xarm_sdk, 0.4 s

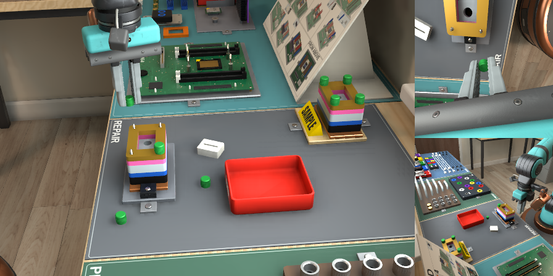R 455 327 101, 0 -1 -100, -75 -66 1, 14. Camera 851 -328 506, -31 78 -55, 94 35 -3
arm.set_servo_cartesian([454.5, 326.9, 100.7, 179.6, -0.2, -48.5])
arm.set_gripper_position(106)

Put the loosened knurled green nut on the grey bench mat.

arm.set_servo_cartesian([428.0, 364.6, 90.6, 179.8, 0.1, -102.3])
arm.set_gripper_position(0)
